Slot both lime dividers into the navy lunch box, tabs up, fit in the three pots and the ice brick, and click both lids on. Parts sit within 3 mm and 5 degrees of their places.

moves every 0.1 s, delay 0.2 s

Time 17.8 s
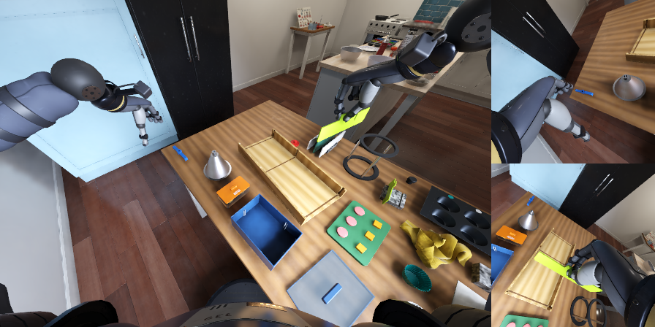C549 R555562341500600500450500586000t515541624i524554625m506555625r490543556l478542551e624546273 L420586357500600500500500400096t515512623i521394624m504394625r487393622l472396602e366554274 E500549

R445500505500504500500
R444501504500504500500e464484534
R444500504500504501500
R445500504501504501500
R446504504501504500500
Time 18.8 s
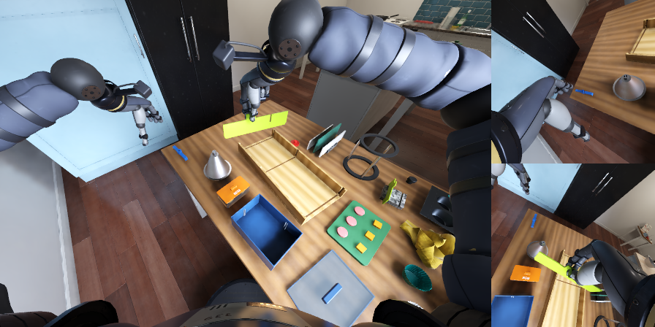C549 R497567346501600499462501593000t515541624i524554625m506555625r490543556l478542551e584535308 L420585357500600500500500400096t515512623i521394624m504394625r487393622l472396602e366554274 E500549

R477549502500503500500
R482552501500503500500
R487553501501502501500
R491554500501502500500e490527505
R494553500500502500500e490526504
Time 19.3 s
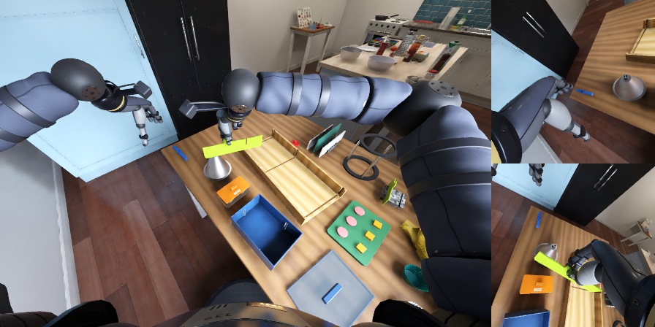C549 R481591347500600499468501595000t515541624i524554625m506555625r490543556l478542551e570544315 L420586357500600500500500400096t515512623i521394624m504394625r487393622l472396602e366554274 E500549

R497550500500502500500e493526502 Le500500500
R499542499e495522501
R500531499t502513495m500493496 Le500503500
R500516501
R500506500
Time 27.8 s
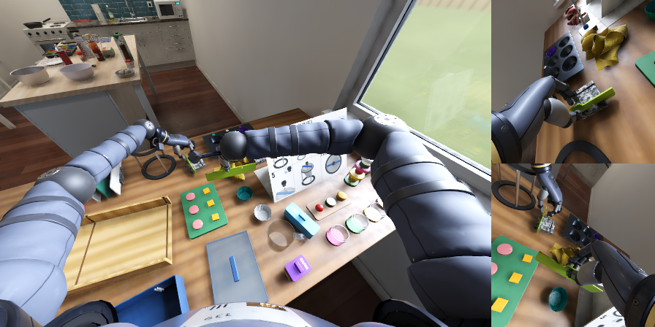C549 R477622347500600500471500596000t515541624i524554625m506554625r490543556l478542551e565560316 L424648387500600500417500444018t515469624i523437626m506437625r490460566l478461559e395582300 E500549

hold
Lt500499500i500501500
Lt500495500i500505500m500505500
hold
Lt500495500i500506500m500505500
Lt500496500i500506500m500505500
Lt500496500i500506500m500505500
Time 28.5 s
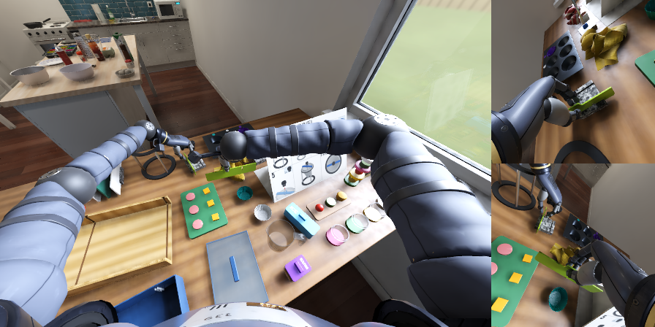C549 R477622347500600500471500596000t515541624i524554625m506554625r490543556l478542551e565560316 L424648387500600500417500444011t515466624i524440626m506440625r490460566l478461559e395583300 E500549

Lt500496500i500506500m500505500
Lt500496500m500505500
Lt500497499i499503499m500501499
Lt501491497i499505498m500503498r500499498l501500499
Lt502486494i498506496m500504496r500500497l501500497
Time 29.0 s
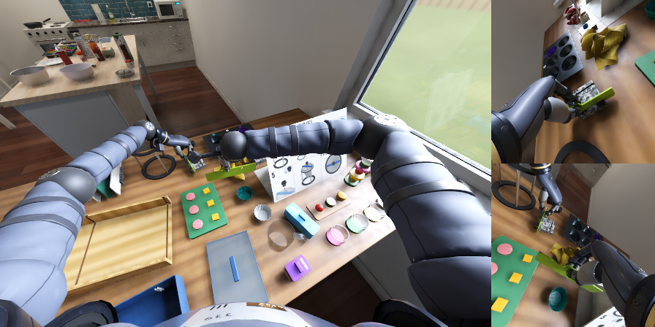C549 R477622347500600500471500596000t515541624i524554625m506554625r490543556l478542551e565560316 L424648387500600500417500444001t515462625i524447626m506446626r490460566l478461559e395583300 E500549

Lt502486494i498507497m500505497
Lt501486495i498508497m499506497r500500497
Li498509497r500500497l501499498
Ll501499498
Lr500500497l500499498
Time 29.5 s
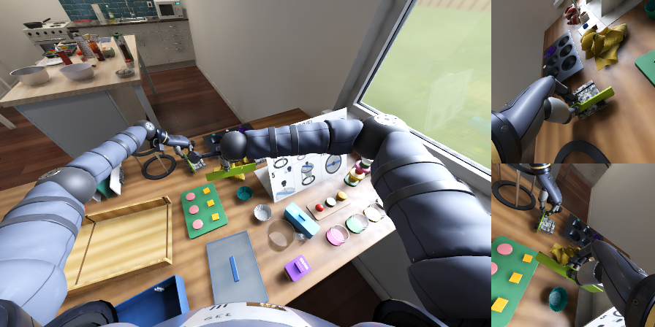C549 R477622347500600500471500596000t515541624i524554625m506554625r490543556l478542551e565560316 L424648387500600500417500444000t515460624i524447626m507446624r490460563l479461557e395583300 E500549

R500499507 L500495500
R500499518 L500487500t502486495r500499497l500500498
R500499530 L500478500
R500499539 L500471500m500506498r500499498l500499498
R501498538e492499501 L503465496e486482497
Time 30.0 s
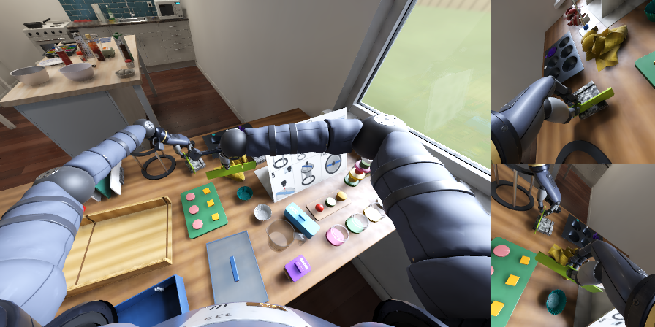C549 R477621351500600500471500596000t515541624i524554625m506554625r490543556l478542551e564560316 L424646387500600500417500444000t515460624i524447626m506447625r490460559l479460554e395582300 E500549

R501498529e493498501 L507461490e481479492
R500498517e494498501 L513464479r499499499l500499499
L519473468
L523482462
L525488460r500498499
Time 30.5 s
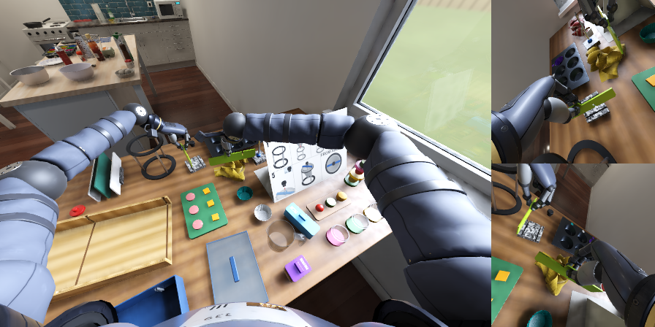C549 R477621367500600499471501596000t515541624i524554625m506554625r490543556l478542551e561560317 L427628383500600500417500444000t515460624i524448626m506447625r490459557l478459552e386573295 E500549

R501500500 L525492461499501500500e483492482
L523495465e487491486
L518496472e490495488
L513498480
L507499489
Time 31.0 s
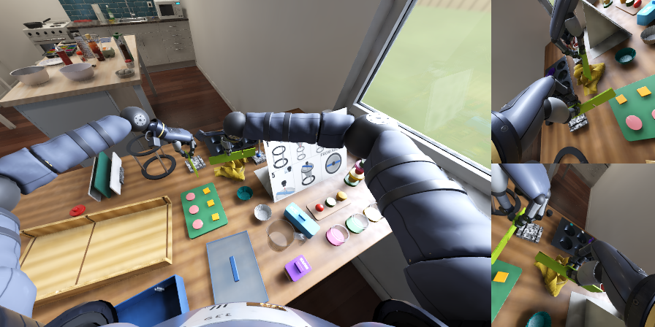C549 R477621367500600500471500596000t515541624i524554625m506554625r490543556l478542551e561560317 L439622363499600500417500444000t515460624i524448626m506447625r490457556l478458551e375569285 E500549

hold
hold
hold
B497500502
B489500508
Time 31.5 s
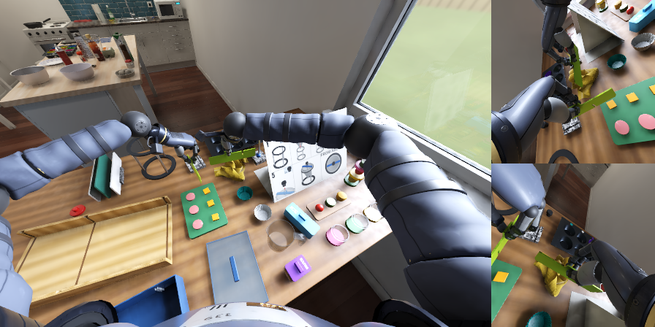C549 R478621367500600500471500596000t515541624i524554625m506554625r490543556l478542551e561560317 L442621357500600500417500444000t515460624i524448626m506447625r490457556l478458551e373568283 E500549

L500499498 B477500516
B466499523
R498497494 B456499530
L498497495 B448498535
B441498539
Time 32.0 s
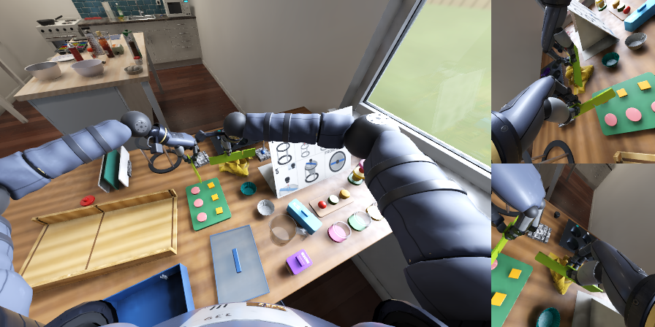C549 R478622367500600499471501596000t515541624i524554625m506554625r490543556l478542551e561560315 L442622357500600499417499445000t515460624i524448626m506447625r490457556l478458551e373568281 E500549

B437498542
B434498544
B433497547
R500498499 B434497547
B437497543
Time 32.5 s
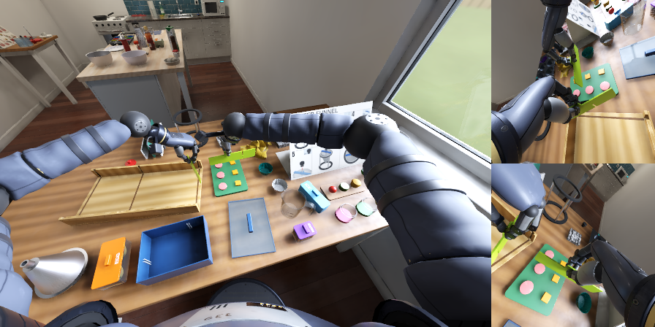C549 R477621367500600499471501596000t515541624i524554625m506554625r490543556l478542551e561560317 L442621357500600500417500445000t515460624i524448626m506447625r490457556l478458551e373568282 E500549

B443498538
B450498533
B459499527
B469499521
R501502502 L501501502 B480499513
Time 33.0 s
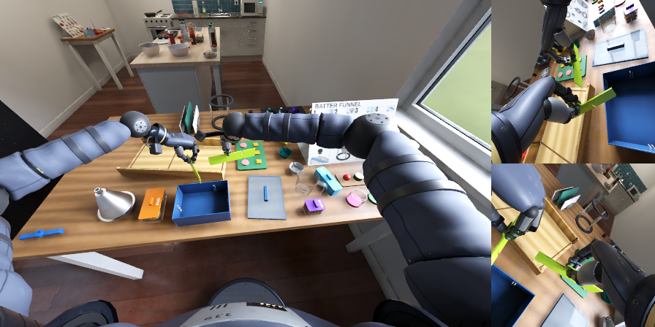C548 R477621368500600500471500596000t515541624i524554625m506554625r490543556l478542551e561560318 L442621357500600500417500445000t515460624i524448626m506447625r490457556l478458551e373569284 E500549

R502502503 L502501503 B491500506
hold
hold
hold
hold
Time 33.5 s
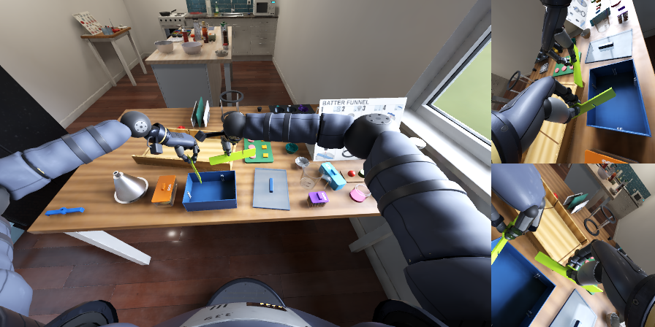C549 R478621368500600500471500596000t515541624i524554625m506554625r490543556l478542551e561560318 L443621357500600500417500445000t515460624i524448626m506447625r490457556l478458551e373569284 E500549

hold
hold
hold
hold
R494501492 L492500500500501500500
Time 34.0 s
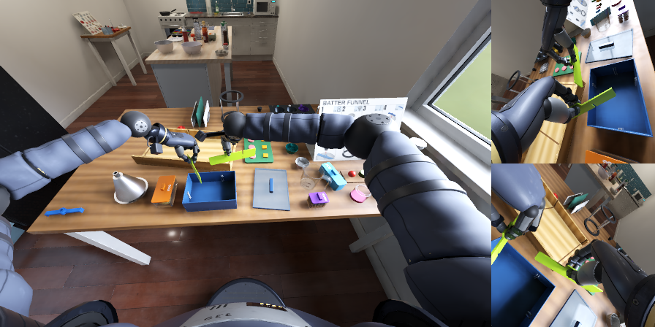C549 R478621367500600500471500596000t515541624i524554625m506554625r490543556l478542551e561560317 L443621357500600500417500444000t515460624i524448626m506447625r490457556l478458551e373568283 E500549

R487501483500502500500 L482499499500502500500
R478502473501505500500 L471499499500507500500
R472502466502508500500 L465500499500513500500
R469504462502510500500e470502500 L464501500500515500500
R469504461502510500500 L467500500500513500500
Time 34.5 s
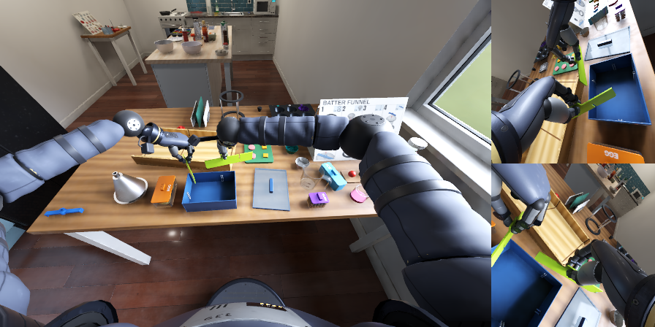C549 R472622361500600500474500597000t515541624i524554625m506554625r490543556l478542551e557561317 L436621357500600500414500449000t515460624i524448626m506447625r490457556l478458551e371569281 E500549

R471504463502509500500e465514497 L475500500500509500500
R475505467502508499500e470525495 L484500499500506500500
R483506479e478526494 L492498500
R491507490500502500500e488518495
R498506496 L501500500
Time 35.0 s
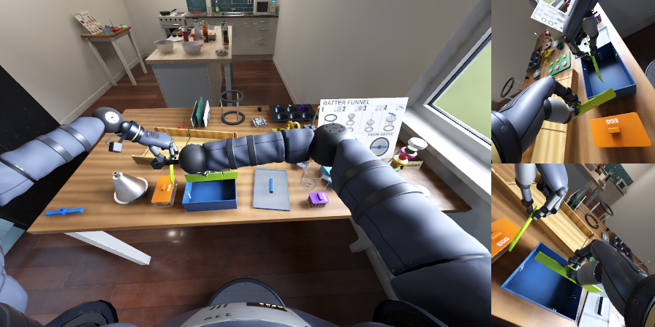C549 R457623342501600504491496599000t515541624i524554625m506554625r490543556l478542551e540566316 L421621357500600500406500467000t515460624i524448626m506447625r490457556l478458551e370569278 E500549

hold
Lm500507496
hold
R500501500
R501506500500500497500e496508498
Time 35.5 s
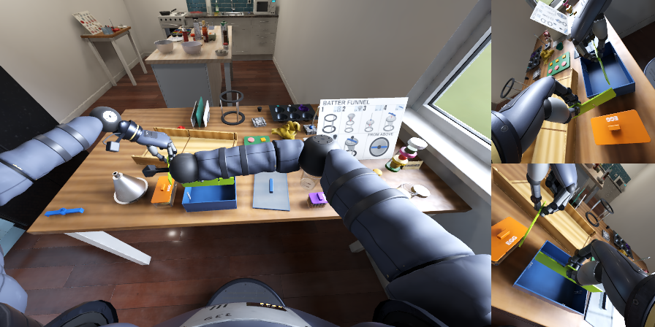C549 R455626339501600504492496600000t515541624i524554625m506554625r490543556l478542551e537572315 L420621357500600500405500468000t515460624i524448626m506447625r490457556l478458551e370569278 E500549

R501511500501500494500e492516495
R500512500e493517495
R499511500e497514496
R501509499e500514496
R501507499e500512496
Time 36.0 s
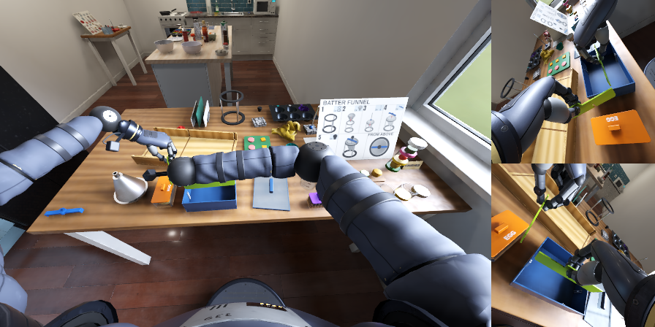C549 R455630339506600505492496600000t515541624i524554625m506554625r490543556l478542551e535577313 L420621357500600500405500468000t515461624i524448626m507447625r490457556l478458551e370569278 E500549

R500505500
hold
R498501500
R499502499
R501504499500501502500
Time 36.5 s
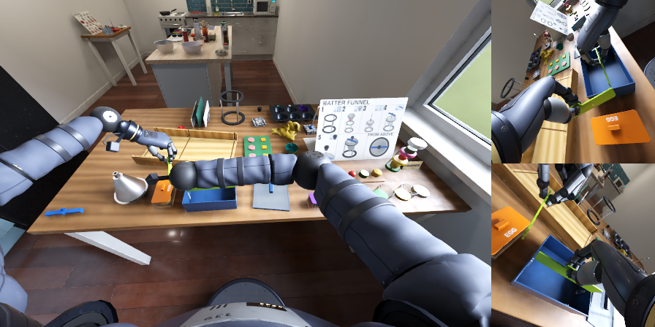C549 R455633339506600505492495600000t515541624i524554625m506554625r490543556l478542551e535582312 L420621357500600500405500467000t515461624i524448626m507447625r490457556l478458551e370569278 E500549

R502506500500501503500
R502507500500500503500
R502508500500499503500
R501510500
R501511500e501512496
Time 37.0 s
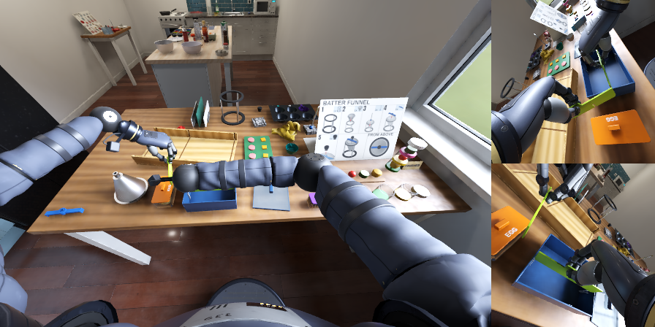C549 R455636339503600505493495600000t515541624i524554625m506554625r490543556l478542551e537584311 L420621357500600500405500468000t515461624i524448626m507447625r490457556l478458551e370569278 E500549

R500513500e499518493
R500515500
R500510500
hold
hold
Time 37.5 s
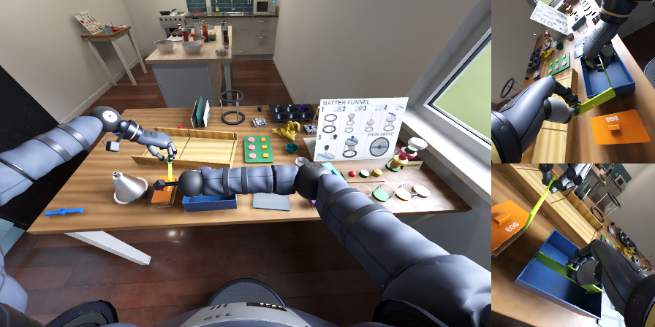C549 R455642339501600505492495600000t515541624i524554625m506554625r490543556l478542551e538590309 L420621357500600500405500468000t515461624i524448626m507447625r490457556l478458551e370569278 E500549

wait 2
R501505500
R501511500
R500513500
R500511499e498512494
R500508499e499512494
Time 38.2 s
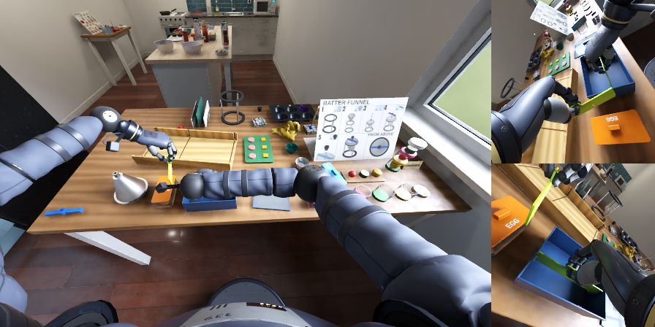C549 R455645339501600505492495600000t515541624i524554625m506554625r490543556l478542551e538591308 L420621357500600500405500467000t515461624i524448626m507447625r490457556l478458551e370569278 E500549

R501506500e499510495
R500503500e499505497 Lt503486495i498507497
Re499502499
hold
hold
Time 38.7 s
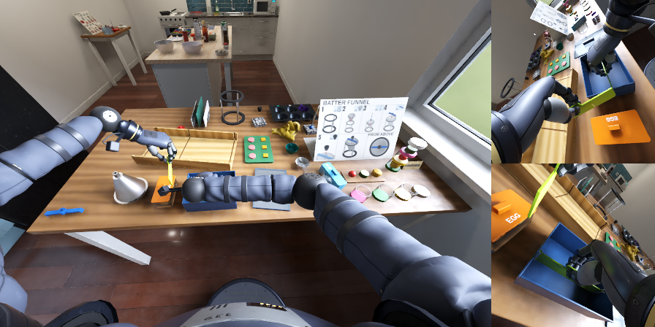C549 R455649339501600505492495600000t515541624i524554625m506554624r490543556l478542551e537596306 L420621357500600500405500467000t515461624i524448626m507447625r490457556l478458551e370569278 E500549

Rt502511496i499495498m500495498
R501500500t501504499i499498499m500498499
Rt500499500i500501500m500501500
Rt500498500i500502500m500502500
Rt500497500i500503500m500503500
Rt500496500i500504500m500504500
Rt500493500i500506500m500506500r500498504l500500503
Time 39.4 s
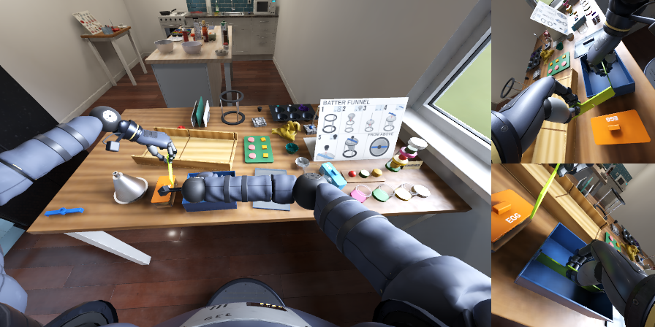C549 R455649339501600505492495600001t515539625i524556625m507556625r490543556l478542551e538596306 L420621357500600500405500468000t516461624i523447626m507447625r490457556l478458551e370569278 E500549

Ri500504500m500504500r500499504l500499503
Rr500498507l501498506
R500495500t500494500i500505501m500505501l500499504
R500487500r500500504l500500503
R502478499i500504500r500500502l500500502 L506500499
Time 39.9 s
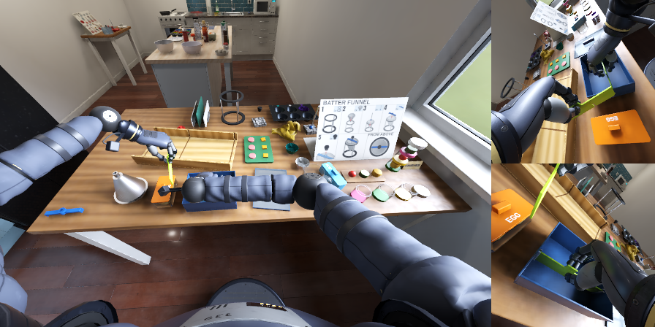C549 R455649339501600505492495600014t515532624i524562625m507562625r490541560l478540554e538596306 L420621357500600500405500467000t516461624i523447626m507447625r490457556l478458551e370569278 E500549

R506471499500501499500r500500502 L516501497500501500500
R518472499500504499500 L529502495500503500500
R535480497499508500500r500500502l500500501e527495506 L541502493500505500500e508500511
R548488496499512501500e535500503 L549502491500507500500
R552492496499515501500l500499501e536503500 L553502491500509500500
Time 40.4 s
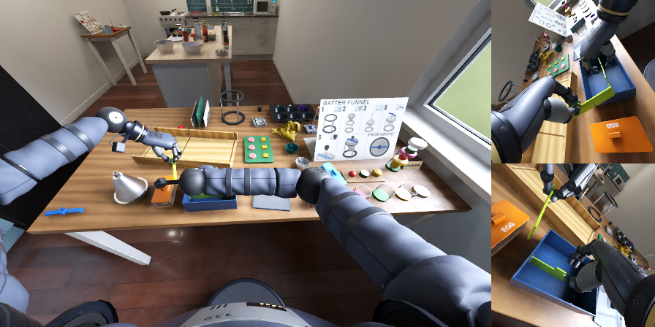C549 R459638339502600505495495600023t515528624i524566625m507566626r490541565l478540558e541592309 L427622356500600500405500469000t516461624i523447626m507447625r490457556l478458551e371570280 E500549

R552495495498518500500e534505497 L553502491500509499500
R552497495498520500500e532506495 L551502491500509499500
R551498495499520500500e532507493 L549503491500509499500
R552499496499520500500e532507491 L547503491500507499500
R552499496499520501500e533501492 L537504493500505499500
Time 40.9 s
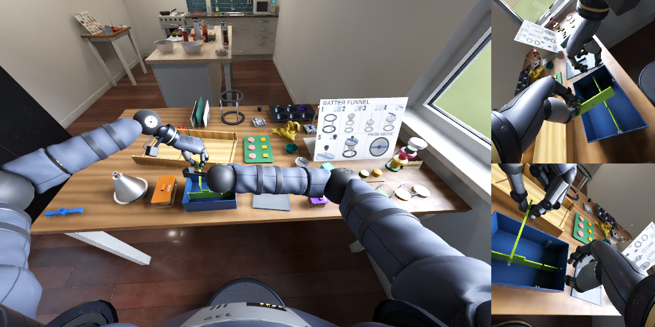C549 R485634336501600502523497597024t515528624i524566625m507566626r490541566l478539559e559594308 L453623351500600500401500484000t516461624i523447626m507447625r490457556l478458551e379571289 E500549

R552499495499520501500e536487497 L522506496
R550498495499517500500e537477500 L509507498
R546498496499514500500e537480496 L502504499
R537499497499510500500e530485494
R527499497499507500500e521484497 L500499500
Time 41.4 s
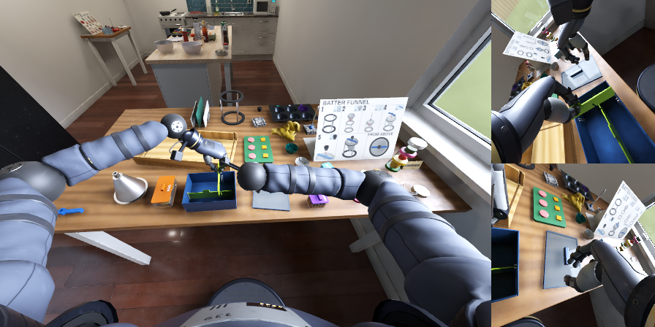C549 R512633334500600501556499583024t515528624i524566625m507566626r490541566l478539559e578591305 L469626348501600499400501492000t516461624i523447626m507447625r490457556l478458551e386574296 E500549

R516500498e513487499
R506500500e505493500
R501500500
hold
hold
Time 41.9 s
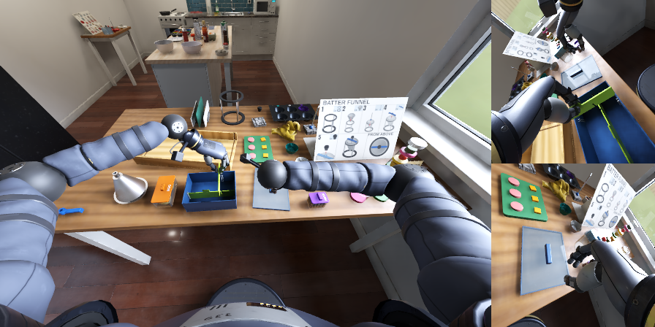C549 R525632333500600500564500577024t515528624i524566625m507566626r490541566l478539559e588584303 L470626348502600499400501492000t516461624i523447626m507447625r490457556l478458551e387574296 E500549

L501507501501502501500
L502513502502503501500
L501513501501502501500t501486495i499507498
L500511500
L500510500
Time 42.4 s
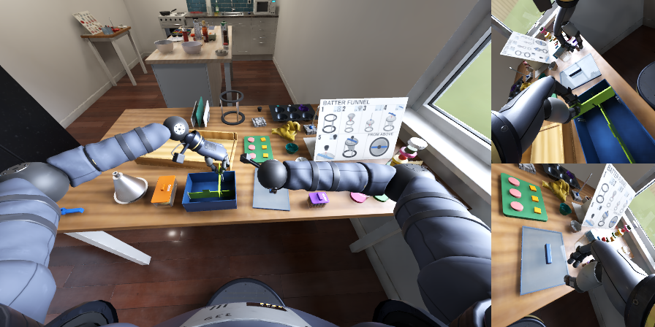C549 R525632333500600500564500577024t515528624i524566625m507566626r490541566l478539559e589584304 L470629349501600501400501494000t516461624i523447626m507447625r490457556l478458551e388575297 E500549

L500510500
L500510500
L500511500
L500513500
L500513500
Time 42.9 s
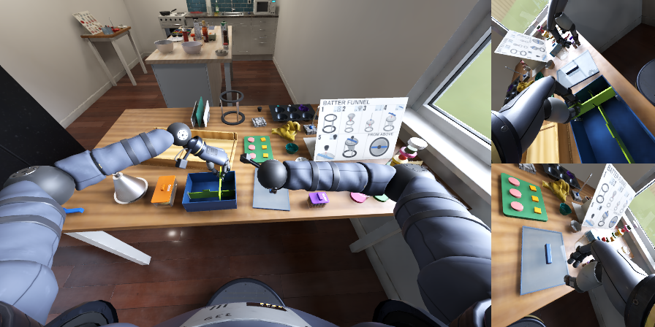C549 R525632333500600500564500577024t515528624i524566625m507566626r490541566l478539559e589584304 L470634349500600501400500495000t516461624i524447626m507447625r490457556l478458551e388578297 E500549

L500512500
L499515500
L499517500m499505498
L499514501499500500500
L499512501498500500500
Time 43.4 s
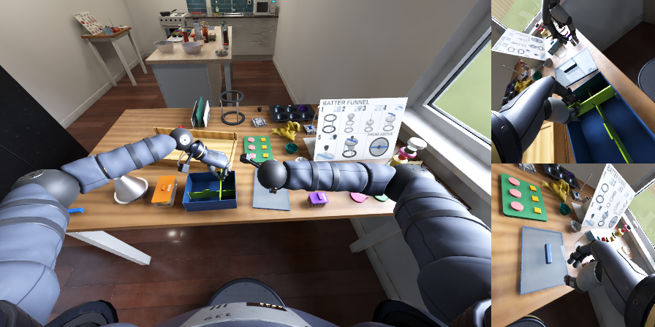C548 R525632333500600500564500577024t515528624i524566625m507566626r490541566l478539559e589584304 L470639350501600502400501495000t515461624i524448626m507448624r490457556l478458551e389581297 E500549

L500511500
L500511499
L500511499499500500500
hold
hold
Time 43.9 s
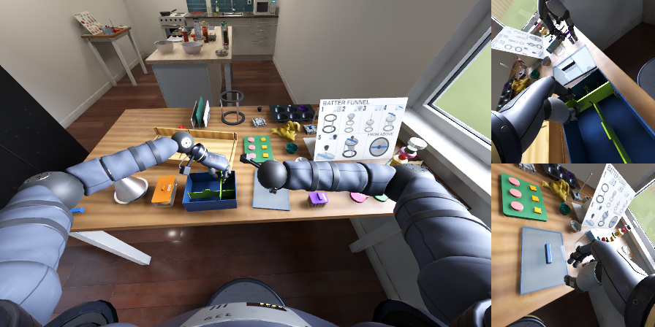C549 R525632333500600500564500577024t515528624i524566625m507566626r490541566l478539559e589584304 L470643350501600500400501494000t515461624i524448626m507447625r490457556l478458551e390582297 E500549

R500500501
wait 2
L500503499
L500499499
L500497500
L501495500
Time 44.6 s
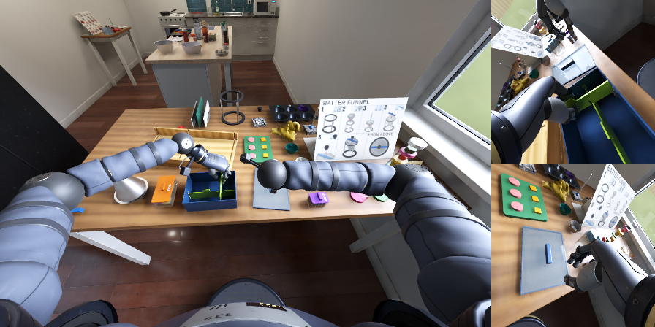C549 R525632333500600500564500577024t515528624i524566625m507566626r490541566l478539559e589584304 L470644350501600500400501494000t515460624i524448626m507447625r490457556l478458551e390583296 E500549

hold
L500497499
hold
L500500500
L500500500
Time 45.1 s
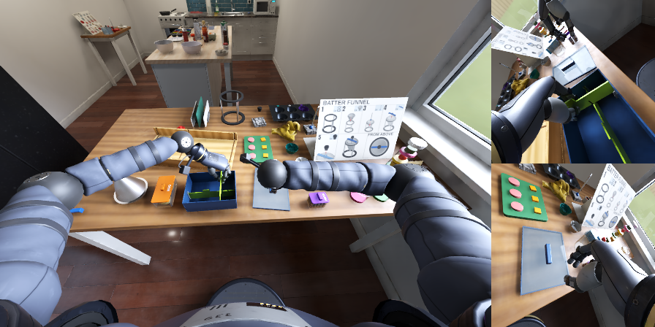C549 R525632333500600500564500577024t515528624i524566625m507566626r490541566l478539559e589584304 L470642349501600499400501494000t515460624i524447626m507447625r490457556l478458551e390582296 E500549

L500496500
L500491500e499491503
L500487500t503486495i498508497e499491503
L500485500
L500485500499500500500
L500486500
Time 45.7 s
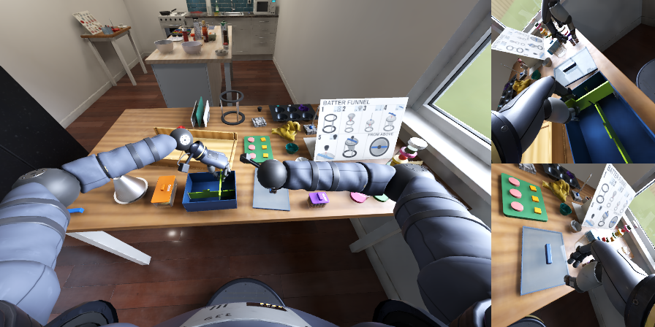C549 R525632333500600500564500577024t515528624i524566625m507566626r490541566l478539559e589584304 L470639349501600499400501495000t515460624i524447626m507447625r490457556l478458551e390580297 E500549

L500491500
hold
hold
L500500500
hold
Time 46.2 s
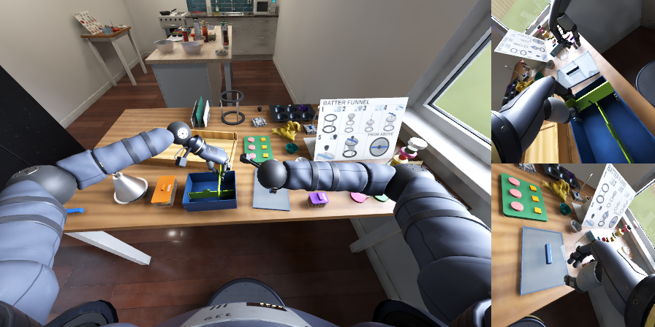C549 R525632333500600500564500577024t515528624i524566625m507566626r490541566l478539559e589584304 L470633349501600499400501495000t516460624i524448626m507447625r490457556l478458551e389578297 E500549

L500503500502499498500
L499505500503498497500
L498508500
L499509500
L500510500500500499500
L501510500
